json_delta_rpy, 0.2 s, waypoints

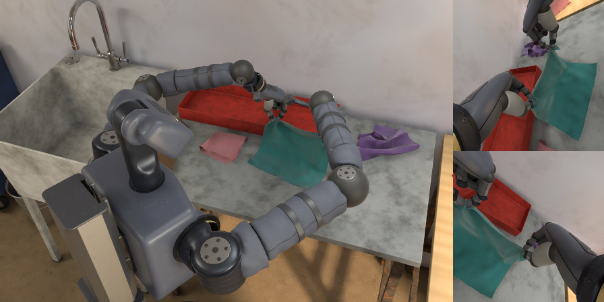R 667 19 150, -1 -1 -100, 91 42 -2, 0, tips 16 41 123, 19 54 124, 6 45 63, -10 43 56, -22 42 51. L 615 177 151, 0 0 -100, -90 43 0, 0, tips 16 -39 123, 17 -54 124, 7 -45 63, -10 -43 56, -22 -42 51. Base. Camera -229 -694 1141, 43 59 -68, 77 -63 -6

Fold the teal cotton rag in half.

{"right": {"position": {"x": 6.2, "y": 2.2, "z": -12.2}, "rotation": {"roll": 0.1, "pitch": 0.1, "yaw": -0.3}, "thumb": {"thumb_x": 1.6, "thumb_y": 15.0, "thumb_z": -6.3}, "index": {"index_x": 0.5, "index_y": -14.9, "index_z": -6.4}, "middle": {"middle_x": 0.0, "middle_y": 0.1, "middle_z": 0.0}, "ring": {"ring_x": -0.1, "ring_y": 0.3, "ring_z": -0.2}, "little": {"little_x": 0.5, "little_y": -0.4, "little_z": 0.0}}, "left": {"position": {"x": 5.6, "y": 2.9, "z": -12.2}, "rotation": {"roll": 0.0, "pitch": 0.0, "yaw": -1.0}, "thumb": {"thumb_x": 1.2, "thumb_y": -15.0, "thumb_z": -5.8}, "index": {"index_x": 2.9, "index_y": 14.4, "index_z": -6.2}, "ring": {"ring_x": 0.1, "ring_y": 0.4, "ring_z": 0.0}, "little": {"little_x": 0.5, "little_y": 0.6, "little_z": 0.5}}}
